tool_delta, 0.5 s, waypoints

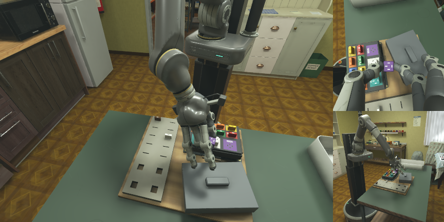R 137 437 338, 48 85 -21, -43 2 -90, 21, tips 0 -23 175, 30 95 176, 0 22 177, -30 95 176. Base. Camera 580, -1 68 74, 100 1 0

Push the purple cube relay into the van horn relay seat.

R546436545511500483485t500521491i500500500m500468485r500500500 B500500500
